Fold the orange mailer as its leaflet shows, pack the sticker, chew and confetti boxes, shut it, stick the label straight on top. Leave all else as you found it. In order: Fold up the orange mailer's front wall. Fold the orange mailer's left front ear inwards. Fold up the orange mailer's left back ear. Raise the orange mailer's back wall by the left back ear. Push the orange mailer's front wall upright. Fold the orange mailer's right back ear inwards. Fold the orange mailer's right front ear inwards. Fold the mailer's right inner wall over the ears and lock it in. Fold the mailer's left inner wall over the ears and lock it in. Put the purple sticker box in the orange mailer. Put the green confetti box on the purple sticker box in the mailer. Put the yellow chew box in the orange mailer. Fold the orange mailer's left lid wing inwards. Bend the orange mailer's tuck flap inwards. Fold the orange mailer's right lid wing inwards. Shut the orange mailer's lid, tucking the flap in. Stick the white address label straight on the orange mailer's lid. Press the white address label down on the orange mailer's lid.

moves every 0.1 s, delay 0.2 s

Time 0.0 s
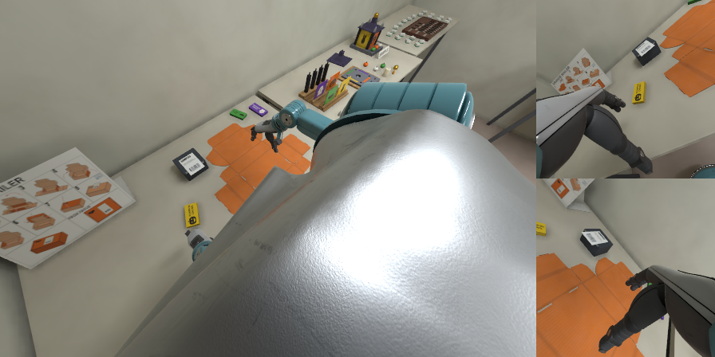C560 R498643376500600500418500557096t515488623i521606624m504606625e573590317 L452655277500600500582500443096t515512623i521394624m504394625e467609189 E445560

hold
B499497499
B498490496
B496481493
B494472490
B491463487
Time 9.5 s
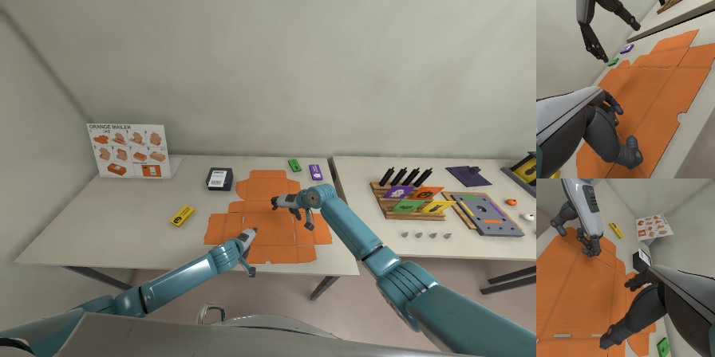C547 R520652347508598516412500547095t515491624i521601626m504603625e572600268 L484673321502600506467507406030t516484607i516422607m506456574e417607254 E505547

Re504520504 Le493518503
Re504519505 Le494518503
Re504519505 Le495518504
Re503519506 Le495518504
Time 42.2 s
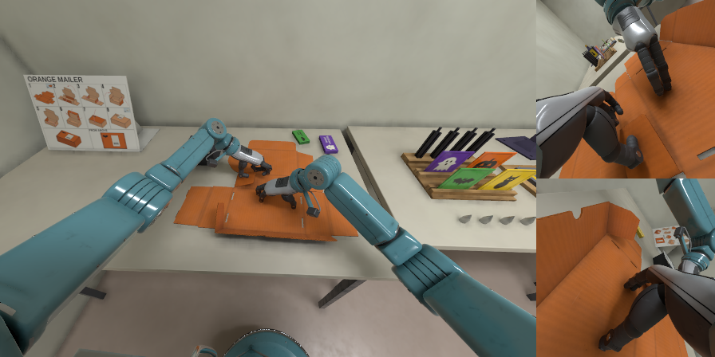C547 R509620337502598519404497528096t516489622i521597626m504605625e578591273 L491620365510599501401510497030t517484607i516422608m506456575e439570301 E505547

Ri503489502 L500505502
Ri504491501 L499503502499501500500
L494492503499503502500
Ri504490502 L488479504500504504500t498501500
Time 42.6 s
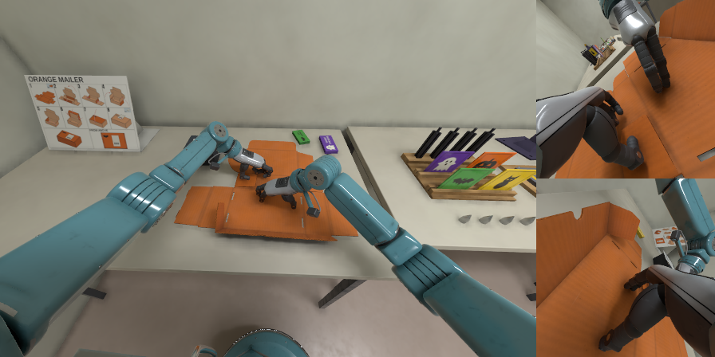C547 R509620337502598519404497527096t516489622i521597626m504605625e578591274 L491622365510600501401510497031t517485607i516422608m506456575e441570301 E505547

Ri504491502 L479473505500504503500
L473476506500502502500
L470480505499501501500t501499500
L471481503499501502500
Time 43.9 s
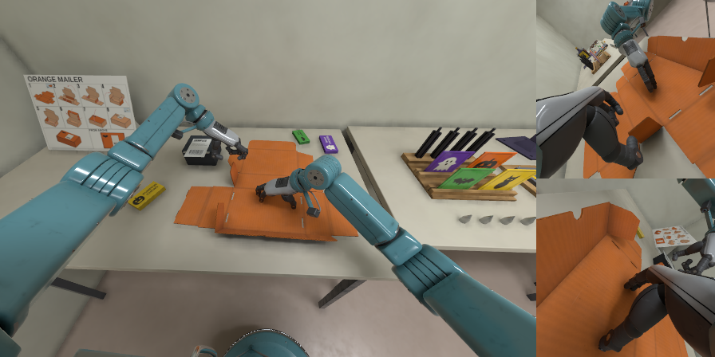C547 R509620337502598519404497527096t516489622i521597626m504605625e578591273 L470599365500600500400500506030t516484607i516422608m506456575e428560303 E505547

L499502502
hold
hold
L500502502
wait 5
Ri504491502
Lt501502504i500496506m500500504
Lt502509513i501487515m499497522
Lt499519516i502478516m498474543
Lt498523510i504482509m498451542
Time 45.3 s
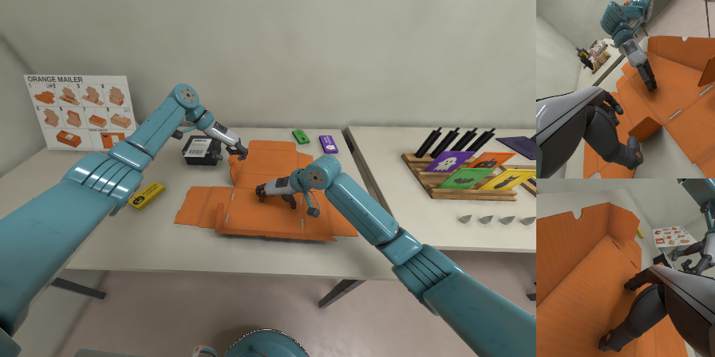C547 R509620337502598519404497527096t516489622i521597626m504605625e578591273 L470599365500600500400500506033t517486610i516419612m506457578e428560303 E505547

Lt501518503i505491502m499443525
Lt501508500i504495500m500467509
Ri504492501 Lt499503500m500482501
Lt498501500
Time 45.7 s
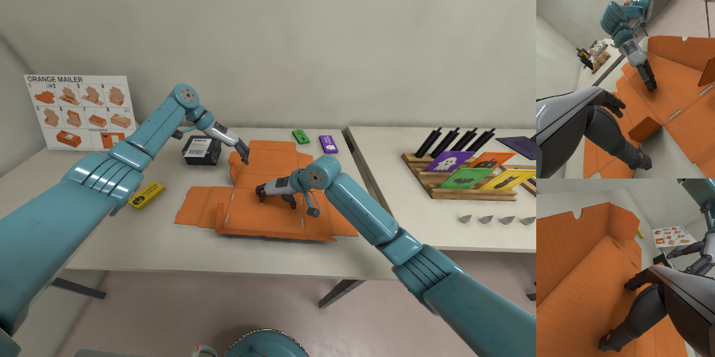C547 R509620337502598519404497527096t516489622i521597627m504605625e578591273 L470599365500600500400500506089t516509624i519398625m504412625e428560303 E505547

Lm500495499
Ri503490502
Ri503489502 Li500501500m500500499
L500505502t500494502i500506501m500507500
Ri504491501 L500509502t500489501i500511500m500512500
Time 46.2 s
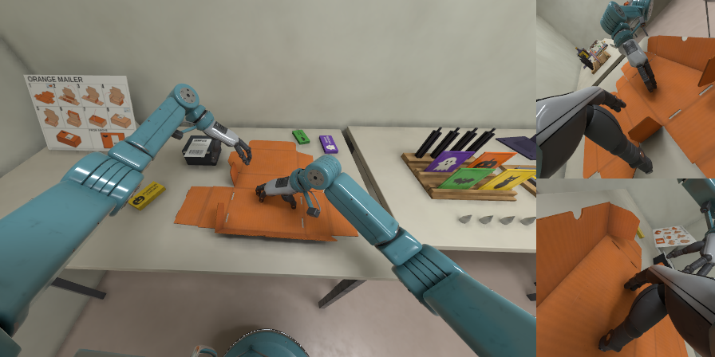C547 R509620337502598519404497527096t516489622i521597626m504605625e578591273 L470599365500600500400500506096t515512623i521396625m504394626e428560303 E505547

L501511501500501499500t500486501i500507499m500512500
Ri504491502 L501512501500501498500t500489500i500504498m500512500
Ri504491502 L500512501t499490499i500506499m500512500
L500512501499500499500t500489500i500511500m500512500
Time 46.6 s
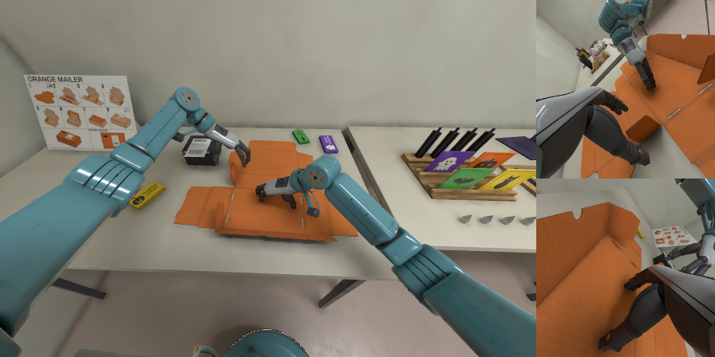C547 R509620337502598519404497527096t516489622i521597626m504605625e578591273 L470602365501600500400501506079t516501625i521408626m504405625e429561303 E505547

L501512501499501498500t500488500i500512500m500512500
Ri504492501 L501512501t500489500i500512500m500512500
L500512501500500499500t500490500i500512500m500512500
L500511501500500499500t500491500i500512500m500512500
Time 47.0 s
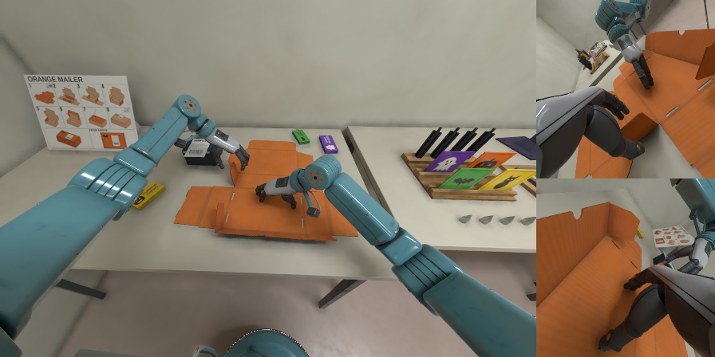C547 R509620337502598519404497527096t516489622i521597627m504605625e578591273 L470606365503600500400503507058t515490624i521416625m504418625e429563303 E505547

L500508501t500491500i500512500m500511500
Lt500490500i500506500m500505500
L500502502t500496500i500505500m500504500
Lt500496500i500506500m500505500
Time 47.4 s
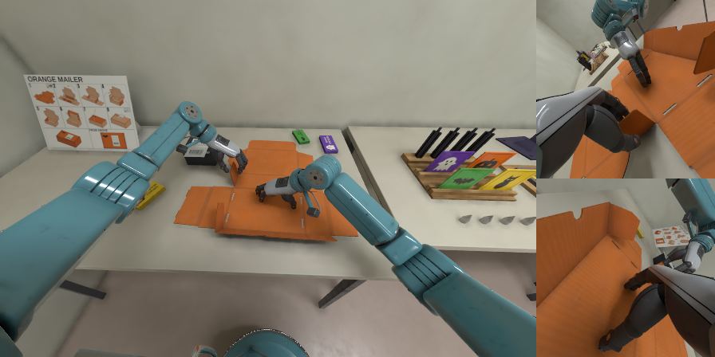C547 R509620337502598519404497527096t516489622i521597626m504605625e578591273 L471610365505600500400505507027t515476625i521433626m504435626e430564302 E505547

Lt500495500m500505500
Li500506500m500506500
Lt500494500i500506500m500506500
Lt500494500i500506500m500506500
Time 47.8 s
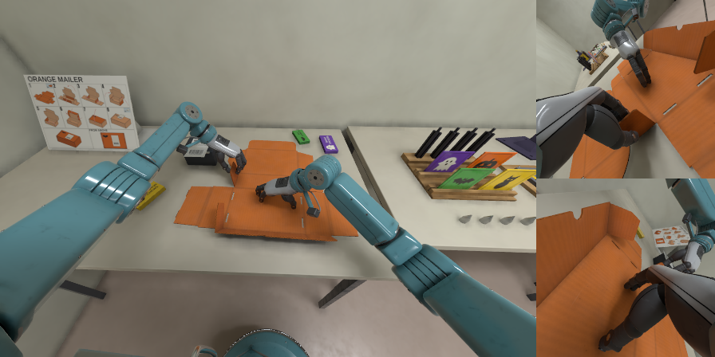C547 R509620337502598519404497527096t516489622i521597626m504605625e578591273 L471610365505600500400505507014t515470625i521440626m504441626e430564302 E505547

Lt500494500i500506500m500506500
Lt500494500
Lt500497499i500503499m500502499
Lt501489495i499507496m500504497
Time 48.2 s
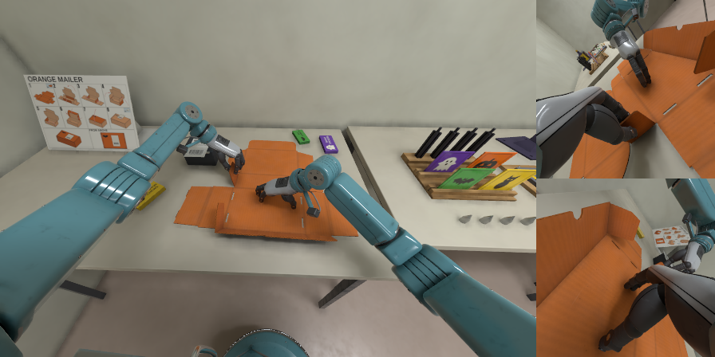C547 R509620337502598519404497527096t516489622i521597626m504605625e578591273 L471610365505600500400505507001t515463625i521447626m504447626e430564302 E505547

Lt502481492i499512495m501506496
L500502501502500500500t502478491i498513494m501507496
L500499497508500500500
L500498492514500501500
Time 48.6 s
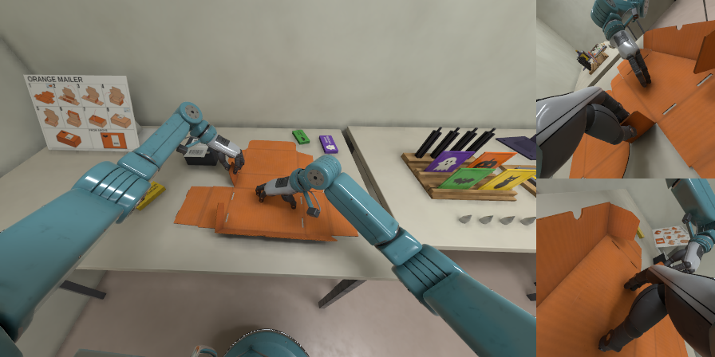C547 R509620337502598519404497527096t516489622i521597626m504605625e578591273 L471610365505600500400505507000t515462624i521449625m504448625e430564302 E505547

L500497489518500500500i501513494m500507496
L500497487518500500500
L499498486518500499500
L499500483518501499500
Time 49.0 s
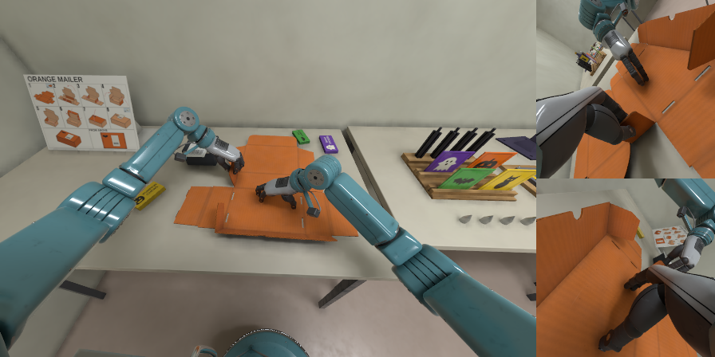C547 R509620337502598519404497527096t516489622i521597626m504605625e578591273 L471609362504598519400502508000t514461624i520449625m504448625e419573295 E505547

L498501480518501498500
Ri502491502 L498504477517501498500e471513468
L498508474514501499500
L498512472510501500500
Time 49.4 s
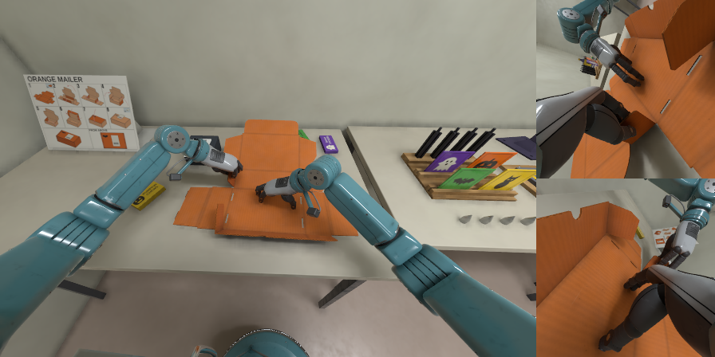C547 R509620337502598518404497527096t516489622i522597626m504605625e578591273 L471607356505589545400501508000t515462624i523449625m504449625e407581283 E505547

L498517474506501500500t505479492
Ri502492501 L498521478503501501500
L499522486500500501500
L499520494t508478491m501506498
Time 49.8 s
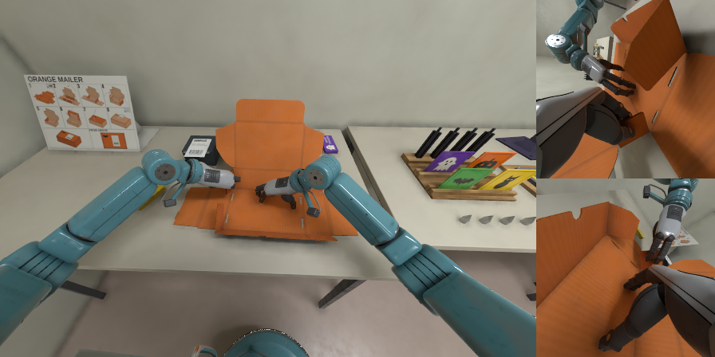C547 R509620337502598518404497527096t516489622i521597627m504605625e578591273 L470609348506580560400501509000t513462624i523449625m504449624e397585270 E505547

Ri502491502 L499515500
Ri502492501
Ri502491502
hold
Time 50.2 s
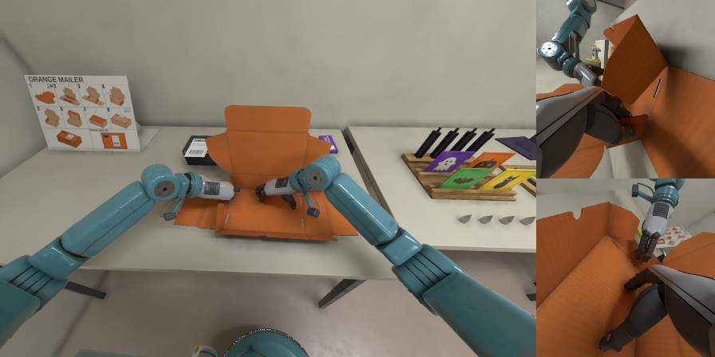C547 R509620337502598519404497527096t515489622i521597626m504605625e578591274 L470614342506578563400500509000t513461624i524449625m505449625e396587266 E505547

hold
Ri503492501
Lt508479491i496514494
Ri503493501
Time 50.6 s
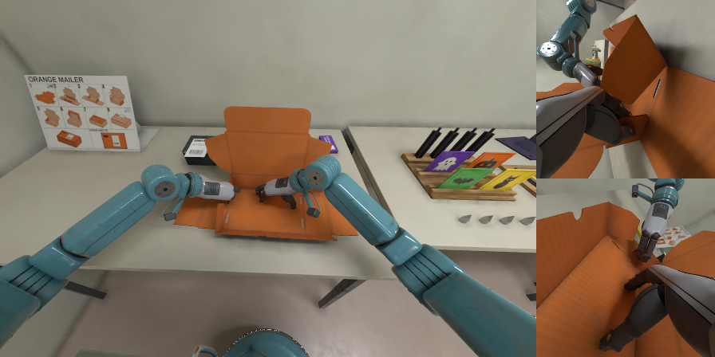C547 R509620337502598519404497527096t515489622i521597627m504605625e578591274 L470614342506578562400500509000t514461624i524449625m505449625e396587266 E505547

Ri503492501
Ri503491502
Ri503492501
hold
Ri503491502
Ri503491502 Lt509479492
